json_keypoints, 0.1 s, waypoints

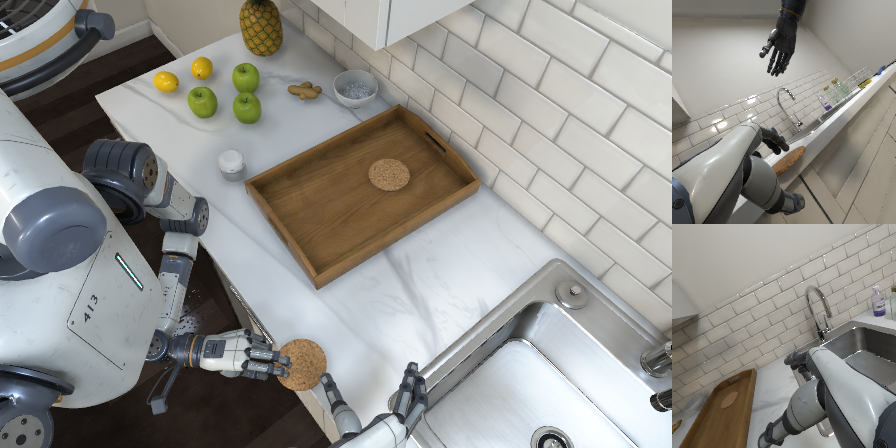R 453 -44 1180, -12 90 -42, 98 18 10, 96, tips 15 -12 123, 21 106 124, 4 106 125, -13 107 122, -28 104 102. L 280 18 914, 78 3 -63, -63 -3 -78, 64, tips 15 -4 125, 24 -81 125, 6 -85 125, -10 -40 66, -21 -39 60. Camera 426 -228 1837, -6 54 -84, 99 12 0
{"right": {"points": [467.4, -152.0, 1230.4, 396.1, -54.6, 1173.9, 509.6, -33.7, 1185.8], "thumb": [14.9, -12.0, 123.1], "index": [21.1, 105.6, 124.2], "middle": [3.9, 106.3, 125.3], "ring": [-12.6, 106.7, 121.6], "little": [-28.2, 104.3, 102.2]}, "left": {"points": [186.4, 15.2, 990.0, 253.2, 17.3, 881.8, 306.0, 19.5, 947.1], "thumb": [15.0, -4.0, 124.8], "index": [23.6, -80.8, 125.3], "middle": [5.9, -85.2, 125.3], "ring": [-10.0, -40.0, 66.4], "little": [-21.4, -38.6, 59.9]}}

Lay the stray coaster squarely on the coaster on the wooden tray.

{"right": {"points": [467.5, -152.1, 1230.4, 396.2, -54.7, 1173.9, 509.7, -33.8, 1185.7]}, "left": {"points": [194.3, 20.5, 986.1, 274.2, 22.7, 892.1, 308.2, 24.2, 938.8], "thumb": [14.9, -16.7, 124.4], "index": [23.6, -65.0, 125.2], "middle": [5.9, -69.7, 125.4], "ring": [-10.1, -39.4, 66.7], "little": [-21.5, -38.5, 61.1]}}
